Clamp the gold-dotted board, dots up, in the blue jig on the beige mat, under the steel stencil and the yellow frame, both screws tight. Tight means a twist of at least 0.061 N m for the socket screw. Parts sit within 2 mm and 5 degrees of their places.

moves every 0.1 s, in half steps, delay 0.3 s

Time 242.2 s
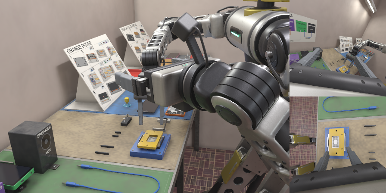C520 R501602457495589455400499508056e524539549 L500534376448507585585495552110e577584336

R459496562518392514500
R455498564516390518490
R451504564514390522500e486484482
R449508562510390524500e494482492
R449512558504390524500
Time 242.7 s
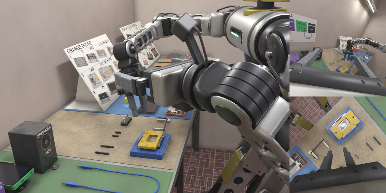C520 R491598473520596483437499422025e519534543 L500534376448507585585495552110e577584336

R452518552500396522500
R464524540498416518500
R476524524496438514497
R488522510496462508500
R496520504498480504500
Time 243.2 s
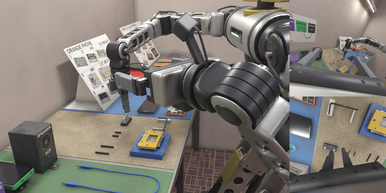C520 R478602488505600501531500405025e518531543 L500534376448507585585495552110e577584335

R498516502
R500510500
hold
R500502500
hold
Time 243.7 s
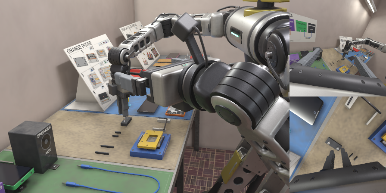C520 R476607491500600500555500416022e520534545 L500534376448507585585495552110e577584335

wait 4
R502510500
R502520500
R502520502
R500514502
R500506500
